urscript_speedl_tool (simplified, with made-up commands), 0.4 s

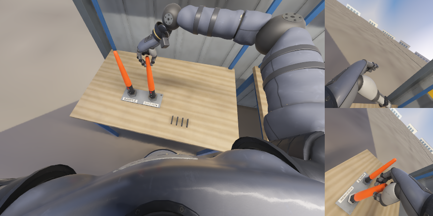R -70 412 450, 0 100 0, -100 0 8, 15, tips 15 32 124, 24 60 125, 6 62 125, -10 40 63, -21 39 56. L -503 137 243, 2 34 94, 100 3 -3, 96, tips 15 12 123, 21 -106 124, 4 -106 125, -13 -107 122, -28 -104 102. Base. Head -8 64. Camera 747, 0 90 44, 100 0 0

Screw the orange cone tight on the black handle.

right: speedl(in_tool([-0.001, 0.001, 0.001, 0.01, 0.00, 1.16]), a=5)
right: rq_move(254)
right: set_thumb([0.004, 0.029, -0.016])
right: set_index([-0.003, -0.013, -0.006])
right: set_middle([0.001, -0.015, -0.008])
right: set_ring([0.000, 0.000, -0.006])
right: set_little([-0.001, 0.000, -0.007])
left: speedl(in_tool([0.000, 0.000, 0.000, 0.00, 0.00, 0.00]), a=5)
left: rq_move(0)
left: set_thumb([0.000, 0.000, 0.000])
left: set_index([0.000, 0.000, 0.000])
left: set_middle([0.000, 0.000, 0.000])
left: set_ring([0.000, 0.000, 0.000])
left: set_little([0.000, 0.000, 0.000])
set_base([0.000, 0.000, 0.000])
set_head([0.00, 0.00])
